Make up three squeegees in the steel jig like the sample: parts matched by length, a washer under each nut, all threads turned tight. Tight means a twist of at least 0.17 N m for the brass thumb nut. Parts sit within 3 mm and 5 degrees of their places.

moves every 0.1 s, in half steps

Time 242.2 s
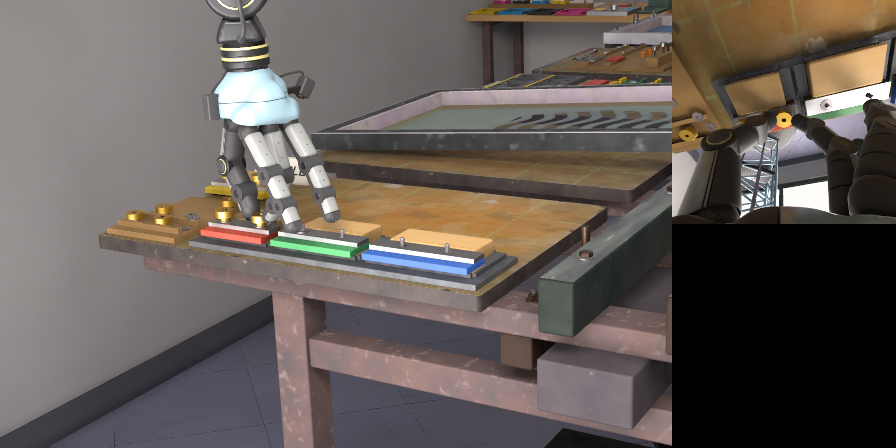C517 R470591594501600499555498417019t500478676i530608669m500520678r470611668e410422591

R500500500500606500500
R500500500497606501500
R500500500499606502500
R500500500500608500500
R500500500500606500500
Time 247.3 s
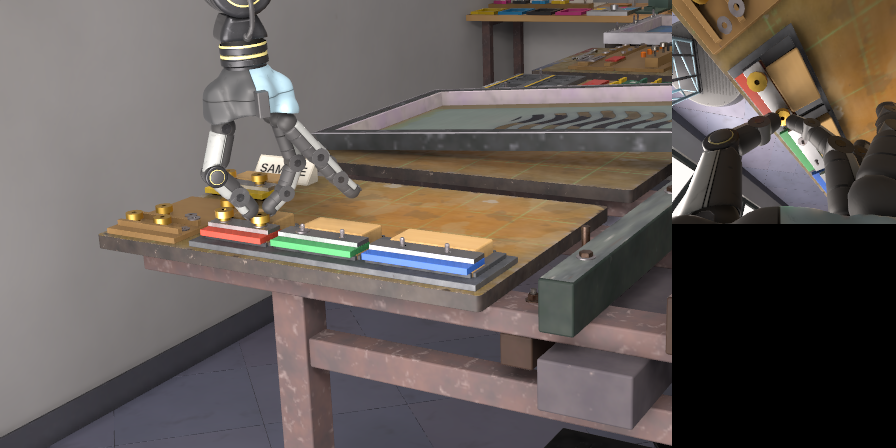C517 R470590594503600501595497531002t500487672i530618662m500512675r470613667e416419575

R498508499499564502500t500508497i500492506m500481491e489506539
R498508499499564502500t500509496i500492505m500480490r500502499e490508542
R497508501498564499500i500492505m500479490e490506535
R497508501498564499500t500510496i500492505m500478489r500504497e492506532
R497508501500564500500t500511495i500493504m500477488r500502499e492508532
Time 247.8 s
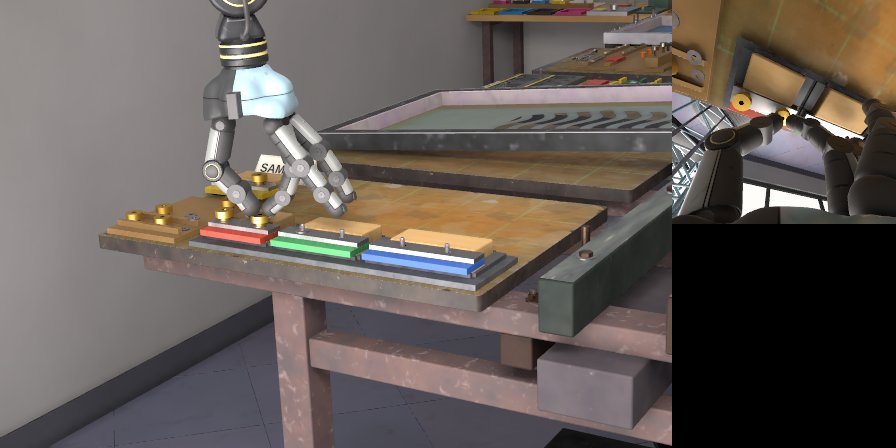C517 R470590594503600499596497472002t500487672i530606670m500512676r470608670e413420583

R497508501500562500500i500493504m500476488
R497508501500562500500i500492504r500501499
R499508502500564500500
R499508502500564500500i500495502r500499501
R499508502500564500500r500496502
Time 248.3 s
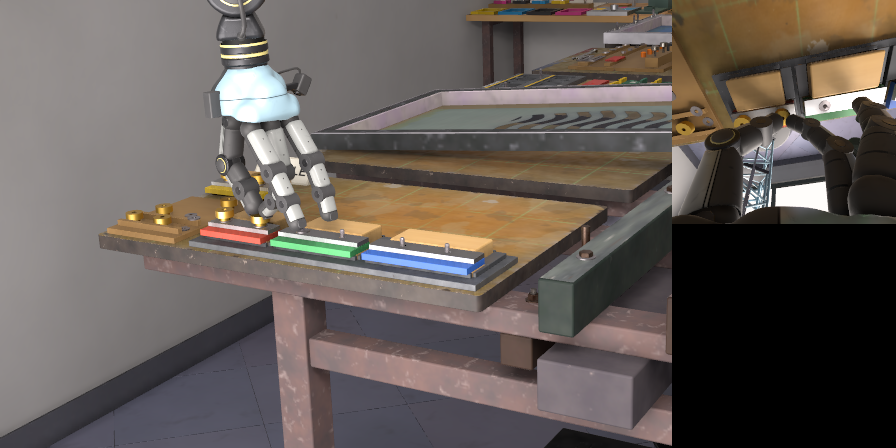C517 R470590594502600498563498423002t500487672i530596675m500512676r470608670e410422591

R499508502499564502500
R499508502499564502500
R498508504500564500500r500496502
R499508502500564500500
R501508503500560500500r500496502
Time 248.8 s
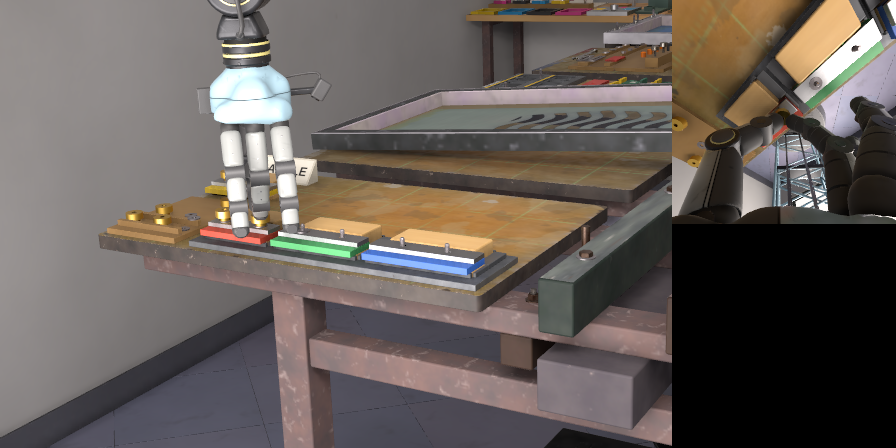C517 R470590594500600498509498400002t500487672i530595676m500512676r470601674e407424599

R500508504498538499500
Rr500497501
R501506503500504500500
Rr500497501
R501508503500502500500r500497501
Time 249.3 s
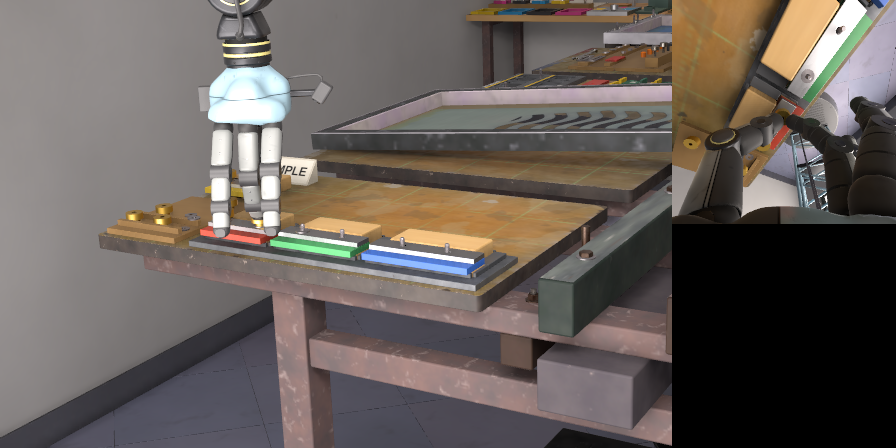C517 R470590594500600497492497400002t500487672i530595676m500512676r470597675e405425601

R501508503500516500500
R501508503500532500500
R501508503500538500500
R501508503500536500500
R501508503500524500500
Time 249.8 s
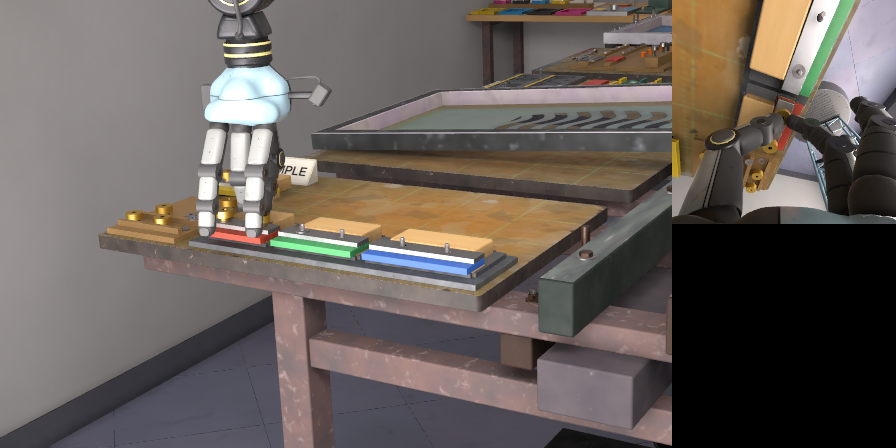C517 R470590594499600497468497405002t500487672i530595676m500513676r470595676e404426605

hold
hold
R500500500500500500500
hold
hold
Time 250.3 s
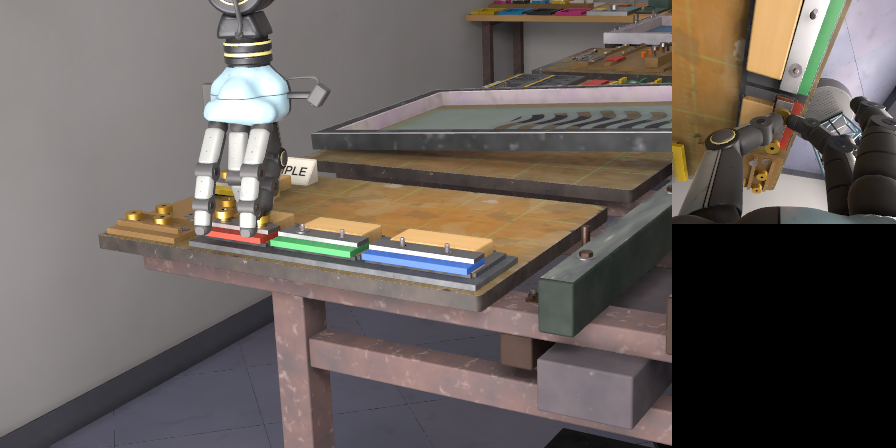C517 R470590594499600497465497406002t500487673i530595676m500512676r470595676e404426605

hold
R500500500
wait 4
R502502501t500509496i500504499m500480490r500503499
R501506503500502500500t500499500i500516492m500494497r500514492
R503508503t500489503i500523487m500509501r500521487
Rt500486503i500520487m500513502r500526483
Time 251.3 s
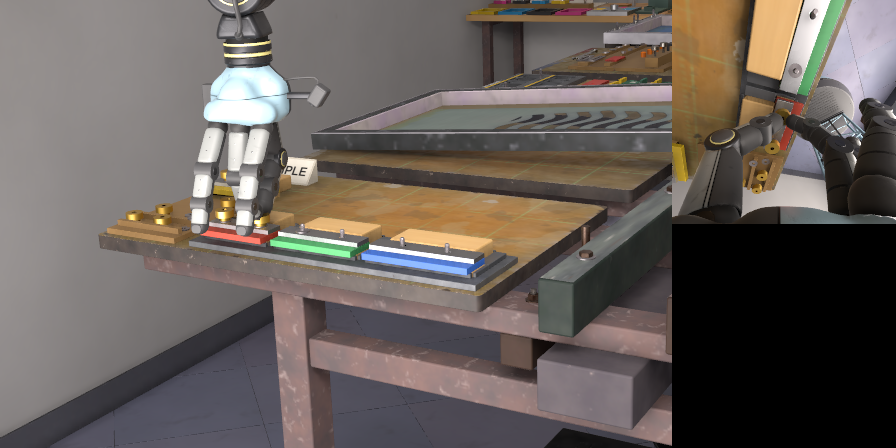C517 R470590594499600497465497406003t500487672i530609669m500513676r470606670e404427605

R501506503500502500500t500483504i500514489m500515503
Rt500481505m500511502
R500506500t500487503i500508493m500503501
Rt500497501i500508492
Rt500502500i500505496r500502498
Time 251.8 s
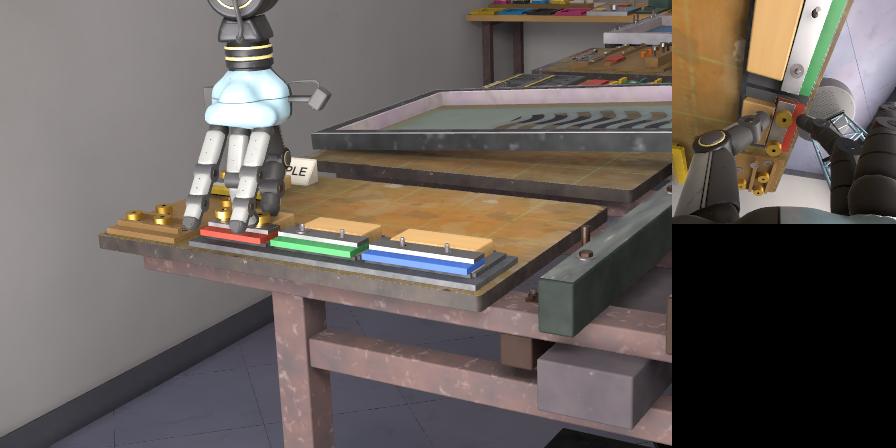C517 R470591594499600497464497407035t500469677i530622659m500527678r470623658e405427606

Ri500503497
R500492500t500503499
R500482500
R492474503500484500500i500501499
R482472511500456500500
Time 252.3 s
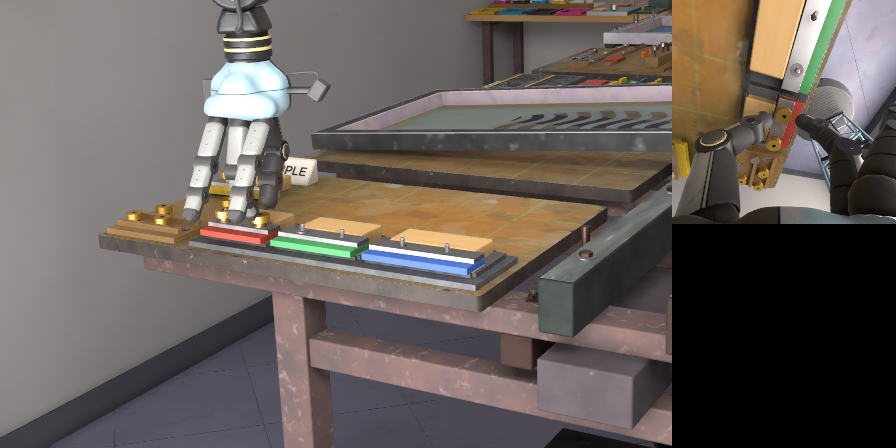C517 R469588594499600497468497405031t500472676i530625657m500526679r470623659e402425604

R473478516500430500500
R469490519500410500500
R470496522500402500500
R468498521500400500500
R467502520500410500500
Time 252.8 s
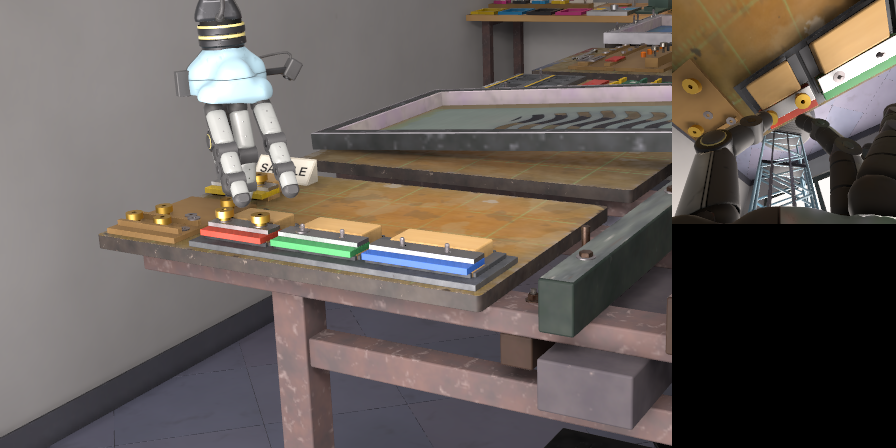C517 R462584600502600498547497412030t500472676i530625657m500526679r470623659e398418592

R472506518500428500500
R481506513501454503500
R491504505501480503500
hold
R500500500500502500500
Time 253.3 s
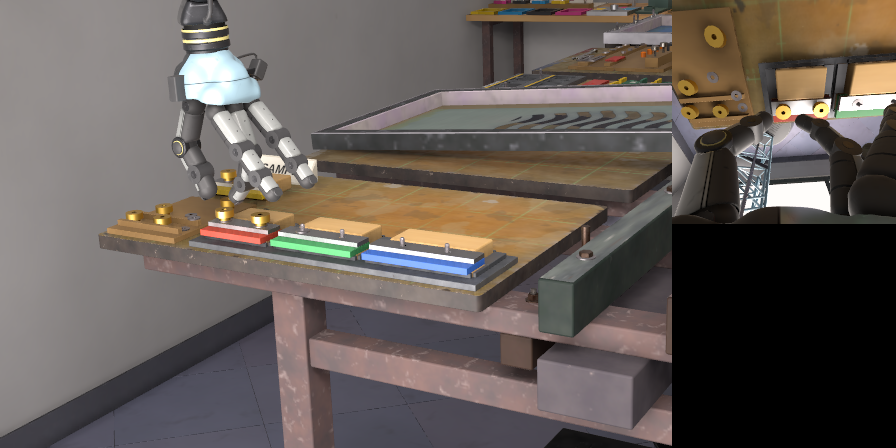C517 R457586602502600498576498435030t500472676i530625657m500526679r470623659e399417589

hold
hold
hold
R501510498
R500520500
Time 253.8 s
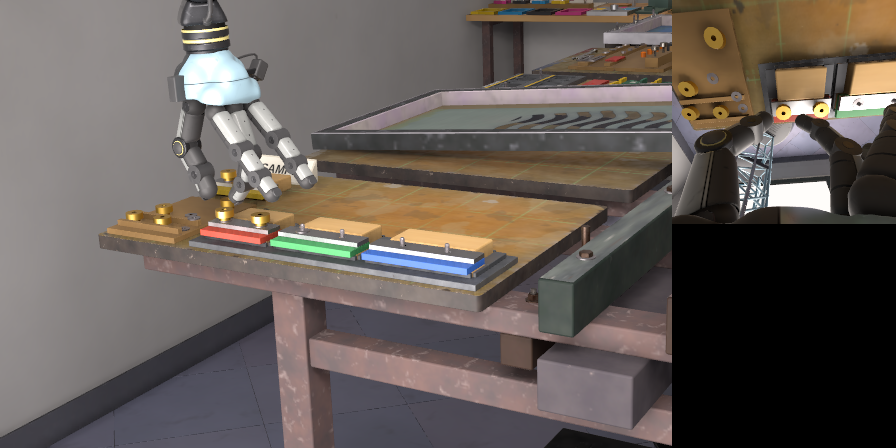C517 R457586602502600498575497434030t500472676i530625657m500526679r470623659e399418589

R502524501
R502522501
hold
R498504499
hold
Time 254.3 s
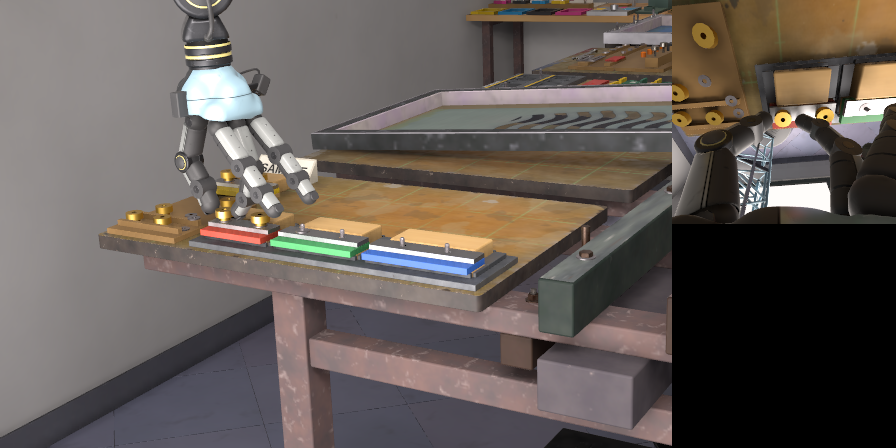C517 R458591602502600498575498434030t500472676i530625657m500526679r470623659e403420592

hold
hold
R500500500500502500500t500503500m500495499r500502498
R500500500500504500500t500506500m500492499
R502500501500506500500t500509500m500494499
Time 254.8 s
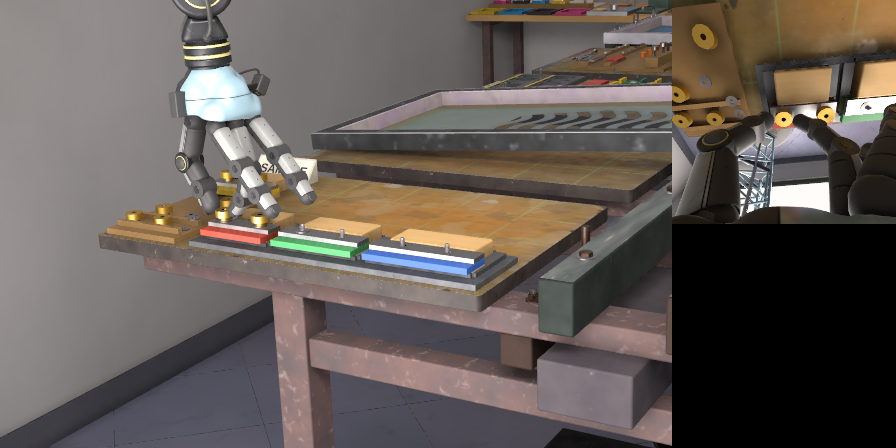C517 R458591603502600498574497433022t500476676i530625657m500521678r470622659e403420592

R502500501500506500500t500504500m500495500
R500500500500510500500t500499500m500500501
R500500500501518498500t500506497i500497503m500488496r500501499
R500502500500532500500t500514494i500493506m500477490r500497502
R500500500500548500500t500520492i500493506m500469485r500494505
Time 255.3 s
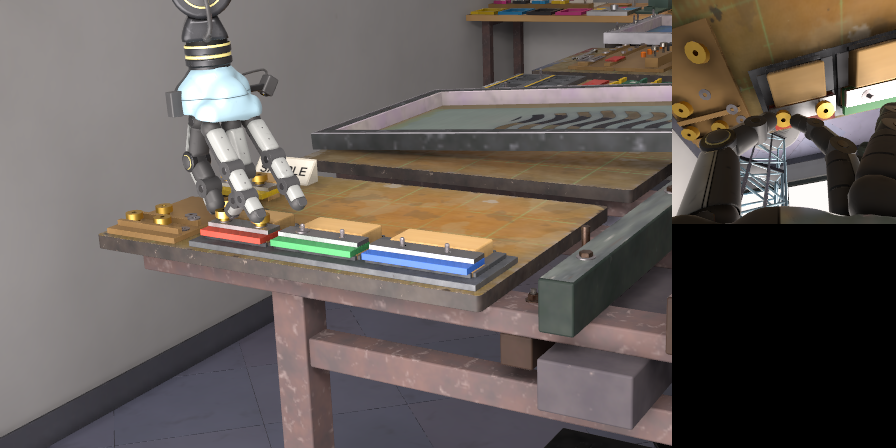C517 R458591603502600498559498420016t500479675i530621660m500518677r470618663e402420594

R499500502500556500500i500492506m500471486r500493506
R498502499500552500500t500515494i500492506m500477490r500495504
R496508500500532500500t500508498i500492506m500481492
Rt500508497i500492505m500480491
R496508500499504502500t500508497i500492505m500479490
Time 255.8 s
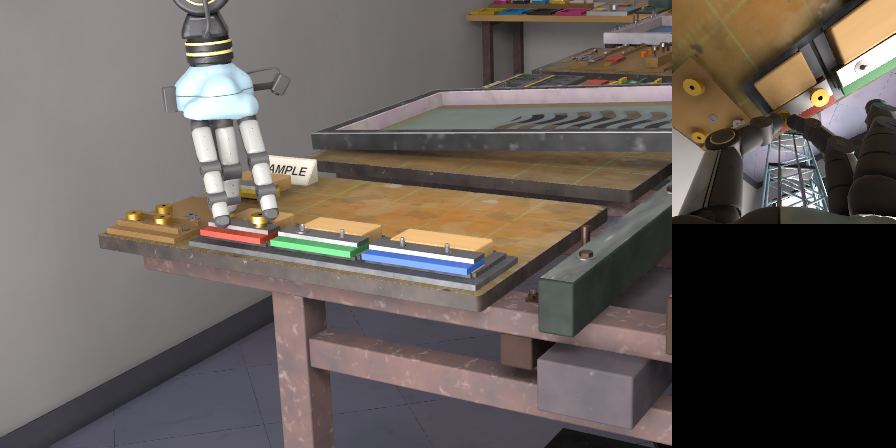C517 R458590603502600498533498406003t500487672i530609669m500514676r470611668e399421597

R496508500499502502500t500509496i500493504m500478489r500499501
Ri500492504m500477489r500498501
R496508500500504500500t500510496i500493504m500475488
R496508500499520502500t500511495i500493503m500475487r500498501
R496508500499536502500i500494503r500495503
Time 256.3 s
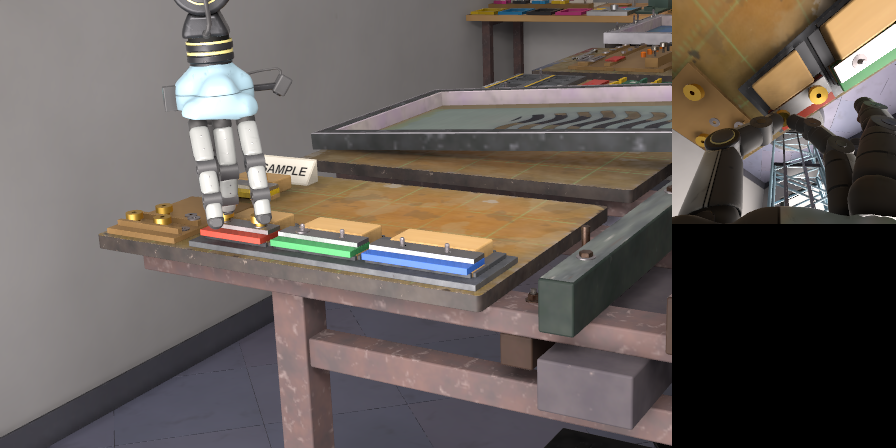C517 R458590603501600498523497403003t500487672i530598675m500514676r470608670e399421598

R495508502499546502500e491512529
R495508502500544500500r500495503e491512529
R497510503500528500500e497510521
Rr500497502
hold
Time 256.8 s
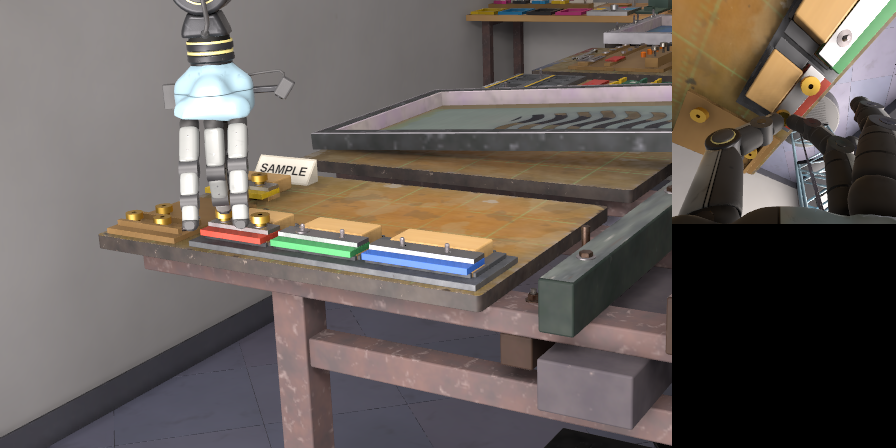C517 R458590602501600497499497400002t500488672i530595676m500513675r470603673e396423602

hold
R497508503501520503500
R497508503502538501500i500499500r500501499
R497510503500546500500
R497510503500542500500
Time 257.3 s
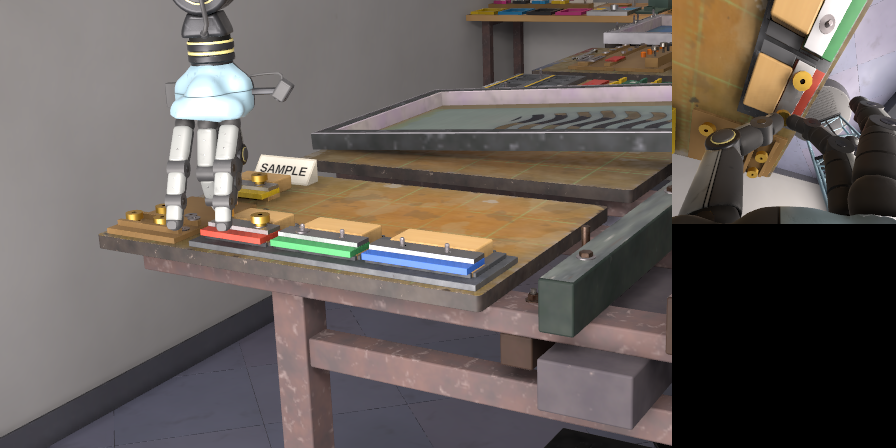C517 R458590602500600498474498403002t500488672i530594676m500513675r470602673e395424605

R497508503499528502500r500498501
hold
hold
R497510503502502501500
hold
